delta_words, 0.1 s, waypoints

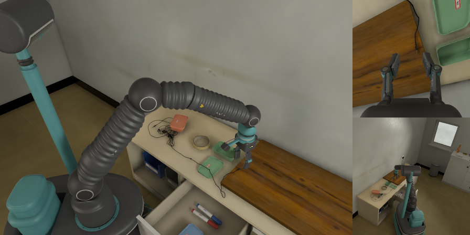R 237 790 718, 0 100 0, -46 0 89, 49. Camera 1282, -3 61 79, 100 4 0

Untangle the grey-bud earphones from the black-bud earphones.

R left 1 down 4 away 2 cw 18 close 25
